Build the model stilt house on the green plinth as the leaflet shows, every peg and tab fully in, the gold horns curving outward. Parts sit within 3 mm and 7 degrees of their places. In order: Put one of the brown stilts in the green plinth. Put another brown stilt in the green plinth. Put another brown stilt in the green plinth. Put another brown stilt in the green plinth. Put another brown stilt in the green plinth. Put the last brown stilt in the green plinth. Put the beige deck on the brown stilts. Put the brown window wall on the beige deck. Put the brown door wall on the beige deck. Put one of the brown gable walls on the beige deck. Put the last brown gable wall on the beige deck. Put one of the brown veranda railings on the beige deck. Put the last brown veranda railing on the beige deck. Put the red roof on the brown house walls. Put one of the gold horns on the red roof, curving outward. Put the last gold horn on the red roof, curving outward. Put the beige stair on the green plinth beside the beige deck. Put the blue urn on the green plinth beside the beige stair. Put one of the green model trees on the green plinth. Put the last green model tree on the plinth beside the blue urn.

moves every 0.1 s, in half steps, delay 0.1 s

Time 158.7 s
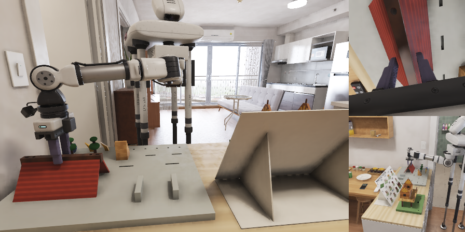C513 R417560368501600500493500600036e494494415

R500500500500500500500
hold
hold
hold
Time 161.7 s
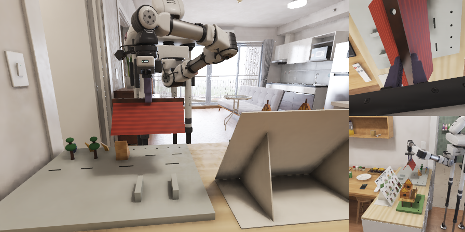C513 R483521388501600500493500600018e552471440

R622486537e576506583
R621486537500498500500e569508587
R621486537e560510587
R620486539e554512587
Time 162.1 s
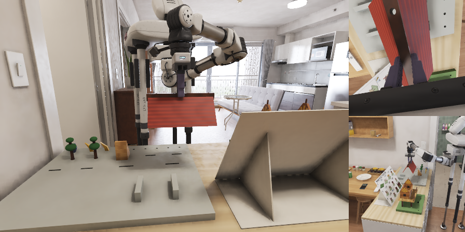C513 R511517397500600500492500600018e572473462

R621486537e548514587
R621486537e540516584
R621486537e532514582
R621486535e525508579
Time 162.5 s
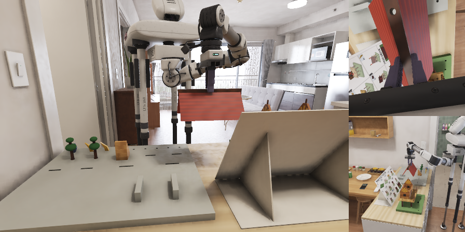C513 R534515404500600500492500600018e580476476

R620486532e512482581
R620484530e506480573
R621484529501498498500e506494559
R622486527e507508542
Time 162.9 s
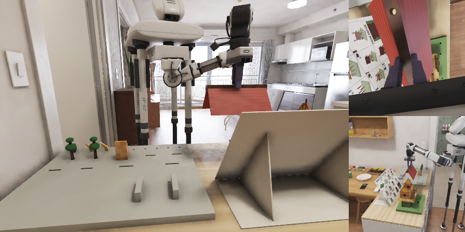C513 R559512410500600500492500600018e583475493

R623486523e505508535
R622486520e502502526
R622484518e493478521
R621488516e493478510
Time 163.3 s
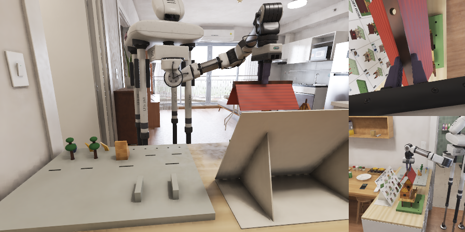C513 R585509415500600501492499600018e585476501

R613506515e499498502
R597530512e507518498
R563546506e509524499
R527546500e508524502
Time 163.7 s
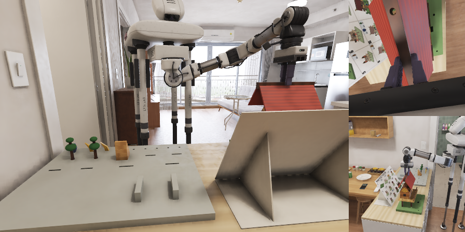C513 R608512418500600501491499600018e584475502

R504530499e506518502
R498510499e502506501
Re499496497
hold
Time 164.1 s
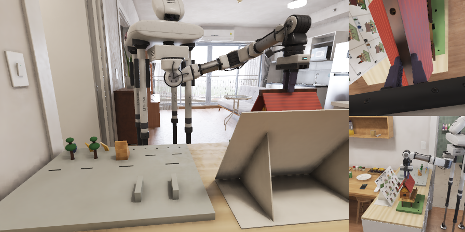C513 R609518418501600501492500600018e585479503

hold
R500500500
R502504501
R503508499
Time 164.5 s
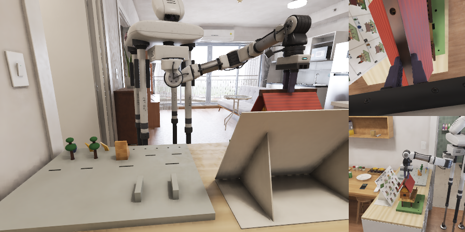C513 R609518418501600501492500600018e585479503

R503510499
R502508501
R502508501
R500508500
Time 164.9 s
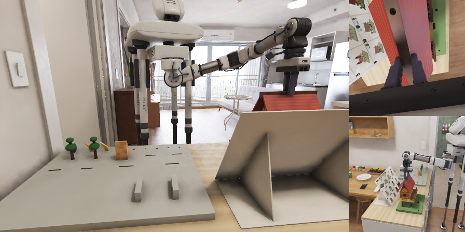C513 R610520418501600501492500600018e586480503

R500510500
R500510500
R500510500
R500510500
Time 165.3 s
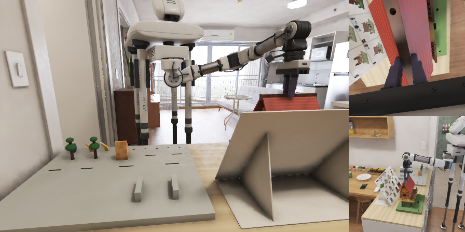C513 R610523418501600500492500600018e586481503

R499510502
R499510502
R500510500
R500510500
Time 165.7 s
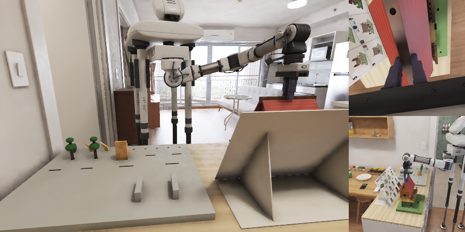C513 R610525418501600500492500600018e586482504

R500508500
hold
hold
R500502500500500500516
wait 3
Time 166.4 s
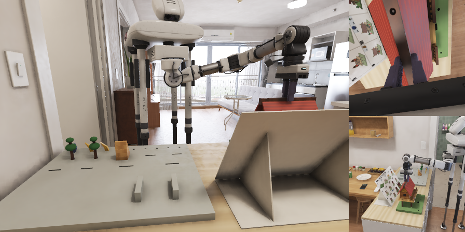C513 R610526418501600500492500600018e586483504

hold
hold
hold
hold
R496468501
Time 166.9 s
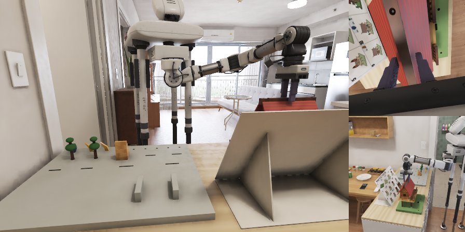C513 R610526418501600500492500600034e587484504

R484438499e491464495
R449428496e489458501
R414444493e491464503
R391482492e495484509
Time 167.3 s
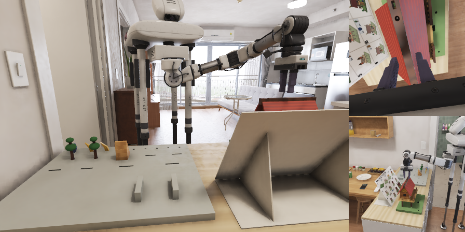C513 R603515418501600500492500600034e585476504

R381518491e498496506
R377536492e501504503
R375540496499500502492e502506494
R374542499e502506488
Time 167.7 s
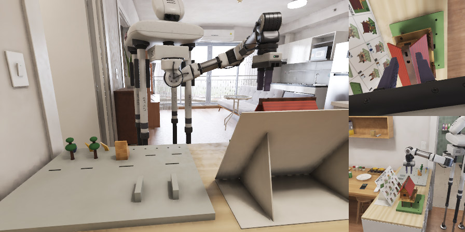C513 R581517416501600500492500600034e584476505

R374544499e500504479
R375544502501500503500e500502473
R374544506e499502464
R375542508e497500457
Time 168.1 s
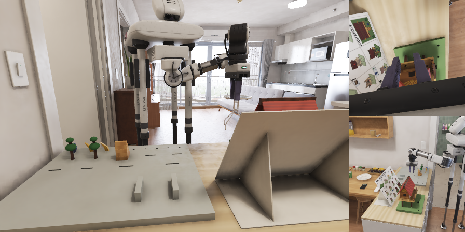C513 R555526416501600500492500600026e585476501

R375540510e494498448
R375540510e490494440
R376542513e483494427
R376542513e478494417
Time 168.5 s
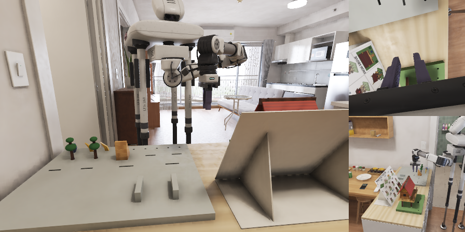C513 R528534419501600501492500600026e583475490

R376540513e471494409
R376540513e461494399
R376540513e450496394
R377540511e438500387
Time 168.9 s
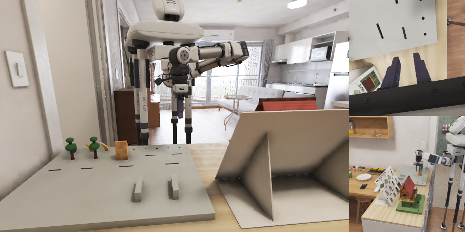C513 R502543422501600501492499600026e577473471

R376540513e427502388
R376540513e416504389
R376540513e404510393
R376540513e393514401
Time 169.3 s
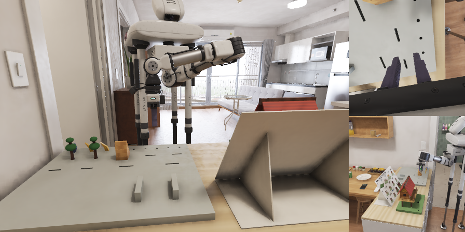C513 R476552424501600501492499600026e561473447

R376540513e388520409
R376538513e383524420
R378538513e379528432
R381538512e379530444
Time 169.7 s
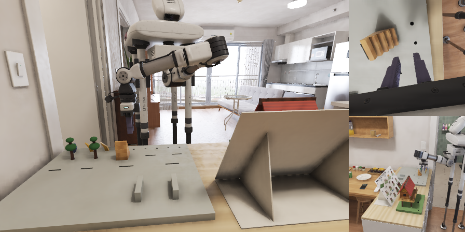C513 R450560427501600501492499600026e537477427

R388536510e383528458
R409530509
R437520507
R467510504
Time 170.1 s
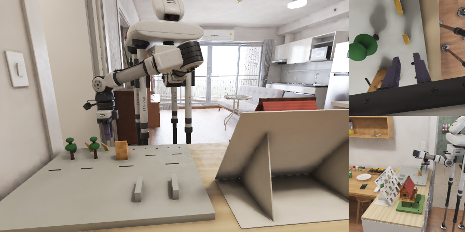C513 R427568430501600501492500600026e512483418

hold
hold
hold
hold
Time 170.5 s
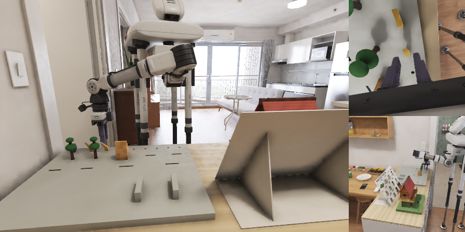C513 R423569430501600500492500600026e508485417

R503528499502500501500
R504552499e497526495
R504556501
R500540500
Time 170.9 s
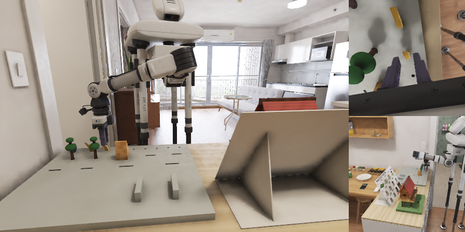C513 R423575430501600501492499600026e508488416

R500522500
hold
hold
R500500500500500500474
